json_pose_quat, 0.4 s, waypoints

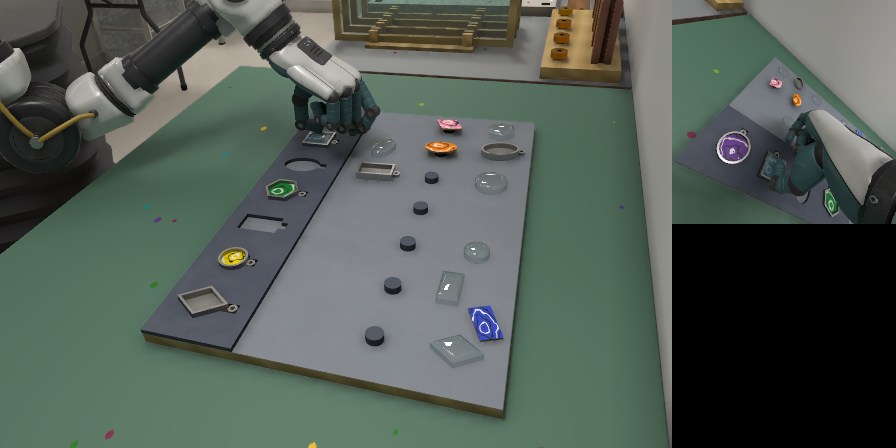R 481 -310 26, 0 0 -100, 78 -63 -1, 21, tips 18 22 108, 17 71 108, 7 43 74, -10 40 66, -22 39 59. Base. Camera 272 -967 380, 23 78 -59, 94 -34 -8
{"arm": {"position": [0.481, -0.310, 0.026], "rotation": [0.003, -0.902, -0.431, 0.001], "gripper": 0.021, "thumb": [0.018, 0.022, 0.108], "index": [0.017, 0.071, 0.108], "middle": [0.007, 0.043, 0.074], "ring": [-0.010, 0.040, 0.066], "little": [-0.022, 0.039, 0.059]}, "base": [0.000, 0.000, 0.000]}

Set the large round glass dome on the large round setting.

{"arm": {"position": [0.564, -0.427, 0.038], "rotation": [-0.002, -0.900, -0.435, 0.001], "gripper": 0.027, "thumb": [0.017, 0.018, 0.107], "index": [0.017, 0.075, 0.108], "middle": [0.007, 0.043, 0.073], "ring": [-0.010, 0.040, 0.065], "little": [-0.021, 0.039, 0.059]}}
